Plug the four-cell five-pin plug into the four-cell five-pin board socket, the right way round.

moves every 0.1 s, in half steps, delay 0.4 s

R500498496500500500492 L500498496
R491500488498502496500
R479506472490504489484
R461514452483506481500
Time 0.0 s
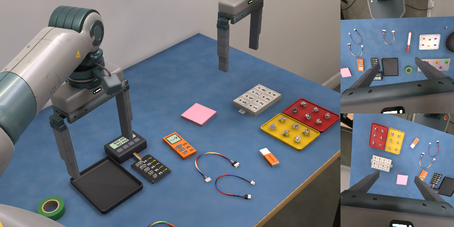C538 R537650493500600500433500425128e619594475 L457646402500600500433500425128e432592322

R446524434474508473486
R438534420470510468500
R435542413466512466485e359512496
R437548410465512465500 L501498498
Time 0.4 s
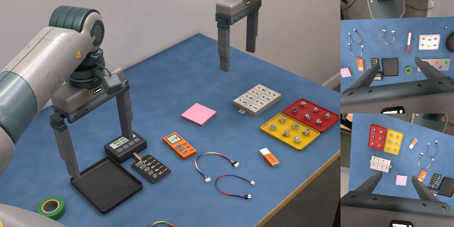C538 R535650491503600497432500426107e617594475 L457646402500600500433500425128e432592322

R440554409465512465485
R444558409464512467500
R447564409463512469484
R451568409463512469500
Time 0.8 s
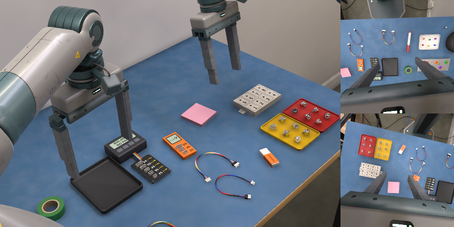C538 R526656479519596481429500430078e600594476 L457646402500600500433500425128e432592322

R455570411463512469483e390578475
R461574412462512471500e395586473
R467576414462512471500
R474580413461512472500
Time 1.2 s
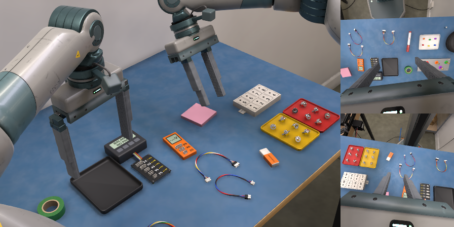C538 R517665466534586461424500435047e580601474 L457646402500600500433500425128e432592322

R480582414461512472500
R488578421464510474500e435596464
R496568431468510479500e445580470
R503554444475508483500e461558475
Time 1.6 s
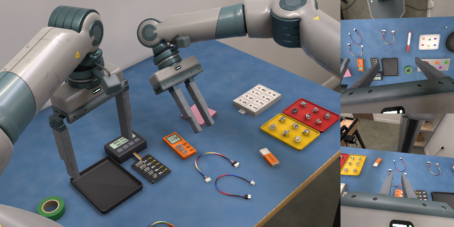C538 R511677452544569442420500440030e565613470 L457646402500600500433500425128e432592322

R509542457481506489500e480546483
R508528470488504493500
R508516482
hold
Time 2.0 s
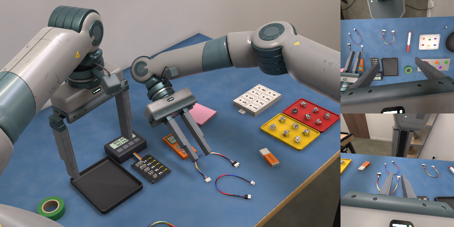C538 R509689440548550428417500444030e555628466 L457646402500600500433500425128e432592322

hold
hold
hold
hold
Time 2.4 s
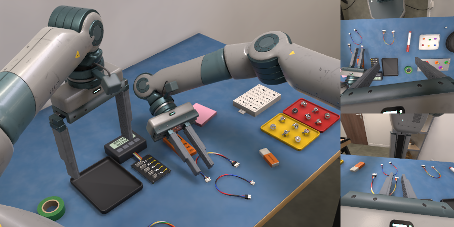C538 R510694436549543424416500446030e553633464 L457646402500600500433500425128e432592322

hold
R502496497
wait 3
R502498497500500500494
R504502493
R506504490500502500500
R507506488
R509508489500504500500
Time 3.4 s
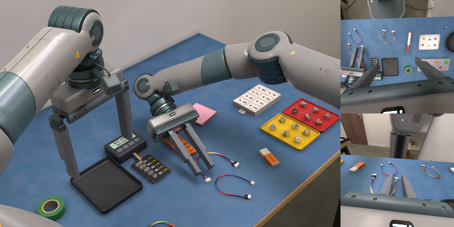C538 R510694436549543424416500446030e554633464 L457646402500600500433500425128e432592322

R509508489
R509508489498504499500
R507508488
R506510490
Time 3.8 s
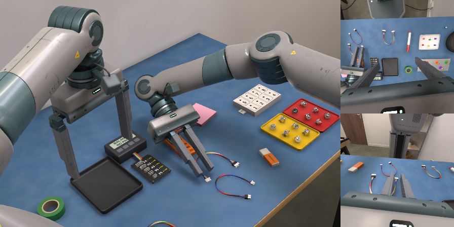C538 R510694435548543423415500447024e554633465 L457646402500600500433500425128e432592322

R504510493500502500500
R502510497
R501510498
R501510498
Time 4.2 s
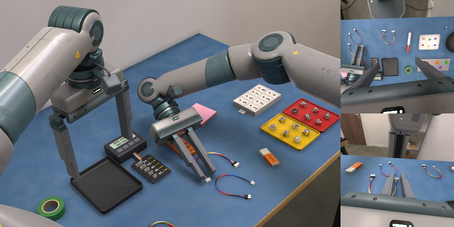C538 R511696433547542422415500448024e556634466 L457646402500600500433500425128e432592322

R501498498
hold
hold
hold
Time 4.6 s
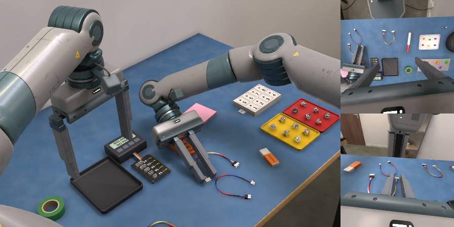C538 R512698433547542422414500449024e557636466 L457646402500600500433500425128e432592322

hold
hold
hold
R501498498502498501476
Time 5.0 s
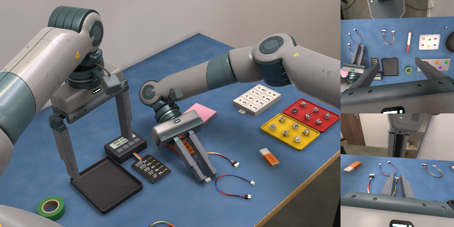C538 R512698433547541422414500449024e557636466 L457646402500600500433500425128e432592322

hold
hold
hold
hold
hold
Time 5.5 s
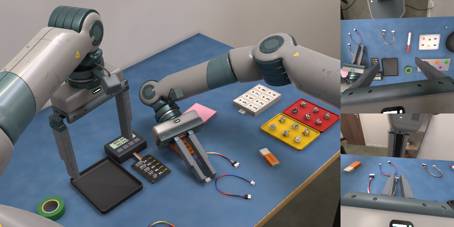C538 R512698433547542422414500449014e557636466 L457646402500600500433500425128e432592322

R501496498
R501494498
R501490498
R501486498
R501482498
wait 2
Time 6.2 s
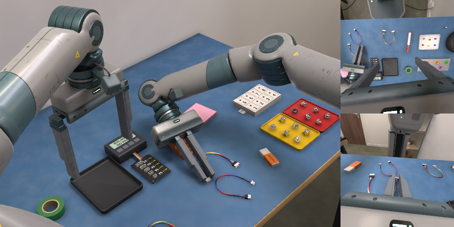C538 R512697433547542423415500448014e557635466 L457646402500600500433500425128e432592322

R504494498
hold
hold
R501498498
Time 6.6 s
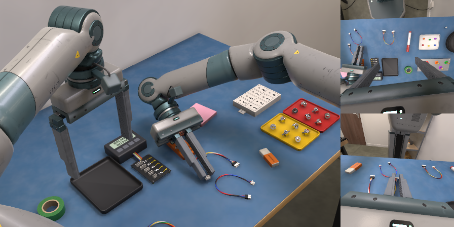C538 R511695433547542423415500448014e557634466 L457646402500600500433500425128e432592322

hold
R494494499507498504500
R487490499516498509500
R475484499528496516500
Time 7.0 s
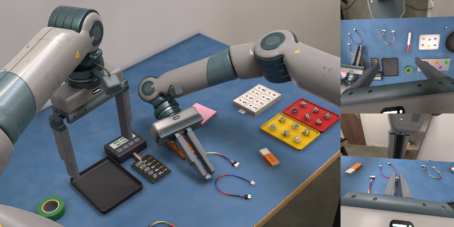C538 R512695433547542423415500448014e557634466 L457646402500600500433500425128e432592322

R466482499535496523500
R459482499539496525500e496430502
R452482500540496526500e490428497
R448484502540496526500
R446488501541494529500
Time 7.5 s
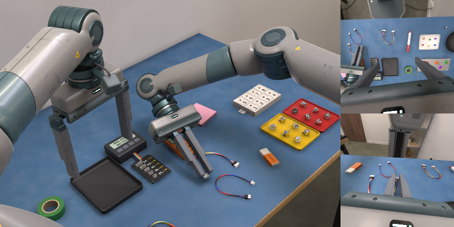C538 R510694433546549426415500447014e557631467 L457646402500600500433500425128e432592322

R445490503541494529500
R443492502541494529500
R444492504541496529500
R443494506541496529500e490442485
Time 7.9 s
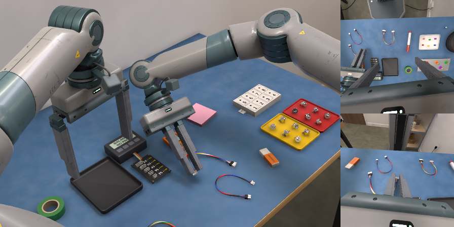C538 R503692433540569439416500445014e557619467 L457646402500600500433500425128e432592322

R446496510540496530500
R447498511540494530500
R451498513540494530500
R454500515540494530500
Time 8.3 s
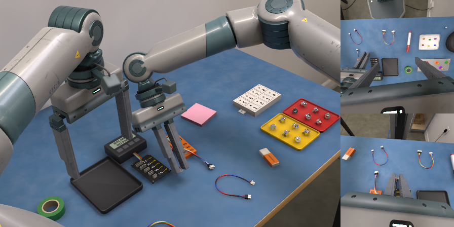C538 R494691434530585458418500442014e556610466 L457646402500600500433500425128e432592322

R458502517540496530500
R462502517540496530500
R467504518538494529500e496460486
R469504517537494531500
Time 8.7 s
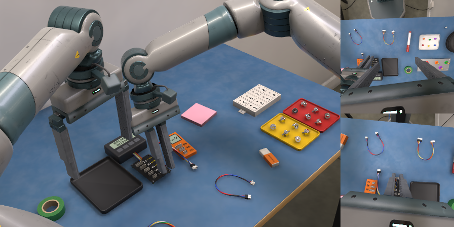C538 R486691436517596478420500440014e555601464 L457646402500600500433500425128e432592322

R475506515537494531500
R480506514537494531500
R488506509534494529500
R492506507530496527500
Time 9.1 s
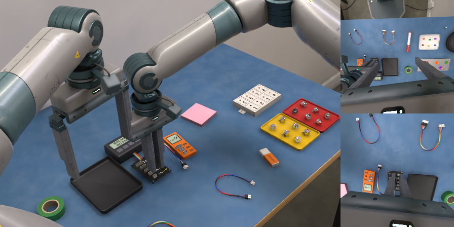C538 R479691439501600500421500438014e555595462 L457646402500600500433500425128e432592322

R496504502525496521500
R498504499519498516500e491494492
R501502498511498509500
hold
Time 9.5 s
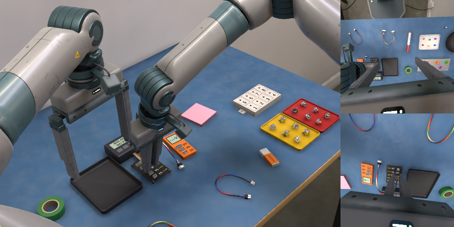C538 R475693441484597519423500436014e555589460 L457646402500600500433500425128e432592322

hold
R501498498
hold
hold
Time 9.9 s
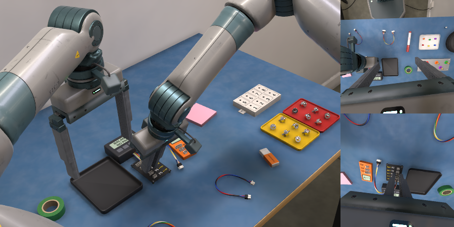C538 R475694442474592530424500435014e555588459 L457646402500600500433500425128e432592322

hold
hold
hold
hold
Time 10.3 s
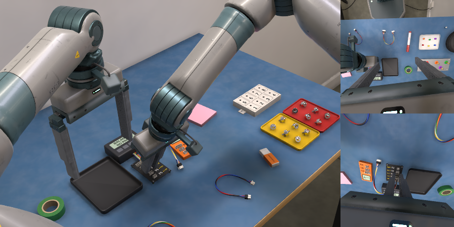C538 R475694442474592530424500434014e554588459 L457646402500600500433500425128e432592322

hold
hold
hold
hold
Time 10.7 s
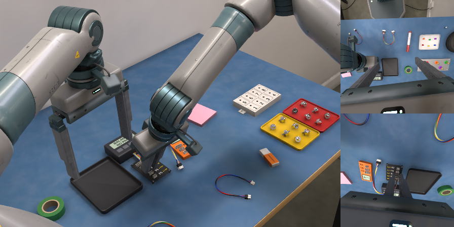C538 R475694442474592530424500434014e554588459 L457646402500600500433500425128e432592322

hold
hold
hold
hold
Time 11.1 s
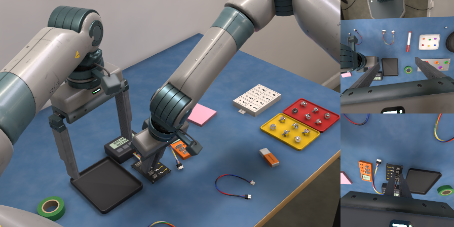C538 R475694442474592530424500434014e554588459 L457646402500600500433500425128e432592322

R503502499502498501500
R503506499
R503508499
R501508498
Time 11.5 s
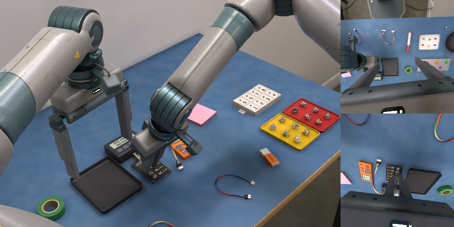C538 R475694442474592530424500434014e554588459 L457646402500600500433500425128e432592322

R501508498
R501506498
R501506498
R503504499
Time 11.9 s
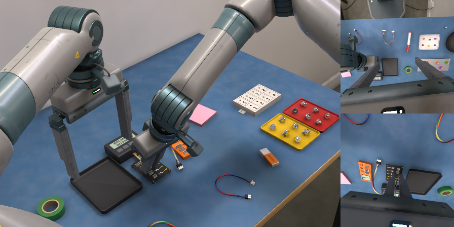C538 R475695442473591531425500434014e554588459 L457646402500600500433500425128e432592322

R503506499
R502506501
R500508500
R500510500
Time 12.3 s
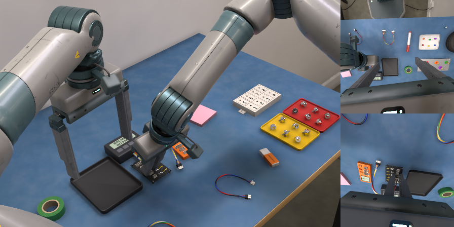C538 R475696442473591531425500434014e554589459 L457646402500600500433500425128e432592322

R500510500
hold
hold
R500514500497500498500
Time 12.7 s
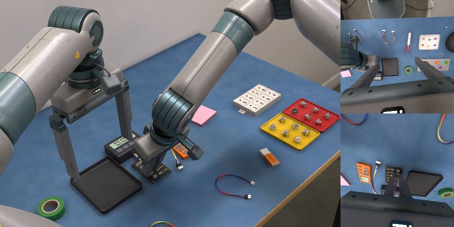C538 R475697441473591531425500434014e554590459 L457646402500600500433500425128e432592322

R500516500493500496500
R500520500490500494500
R500522500488498493500
R500524500489498491500
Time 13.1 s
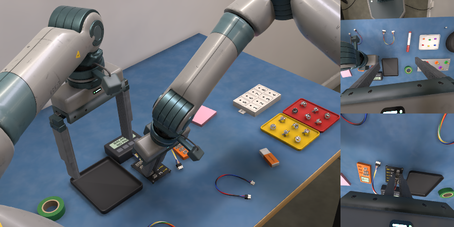C538 R475697442473591531425500434014e554590459 L457646402500600500433500425128e432592322

R500524500491498492500
hold
R500522500
R500516500
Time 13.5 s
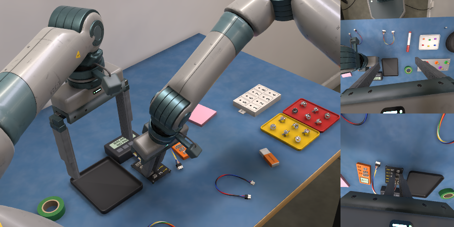C538 R475697442475593528425500434014e554591460 L457646402500600500433500425128e432592322

R500508500e497502498
R501502498
R501496498
R501496498498500499500
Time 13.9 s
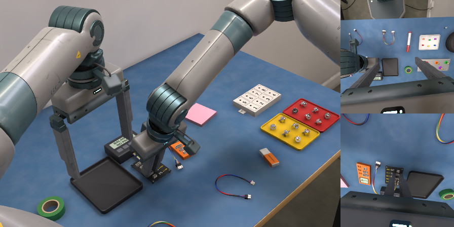C538 R475697442477594526425500434014e554591460 L457646402500600500433500425128e432592322

hold
hold
hold
hold
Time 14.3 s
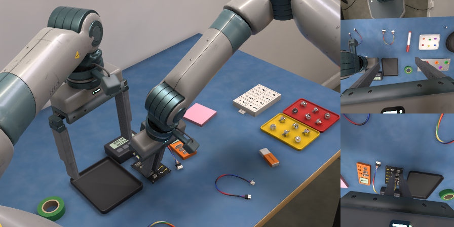C538 R475697442478594525425500434014e554590460 L457646402500600500433500425128e432592322

R501498498500500500510
R501498498498500499506
R501498498491500492500
R502496501481500484500
R499494502475500479500
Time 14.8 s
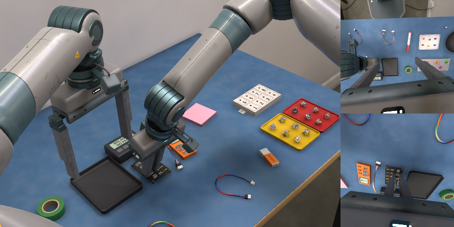C538 R475697442478595524425500434014e554590460 L457646402500600500433500425128e432592322

R498494503472500477500
R498494503474500478500
R498494503478500482500
hold
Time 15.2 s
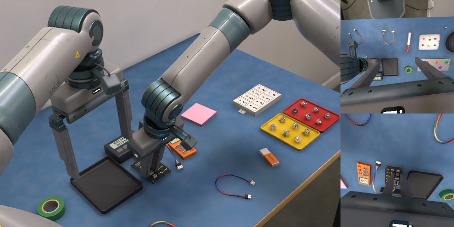C538 R475697442481596521425500434020e554591460 L457646402500600500433500425128e432592322

R501496498492500493500
hold
R502498497500500500480
hold
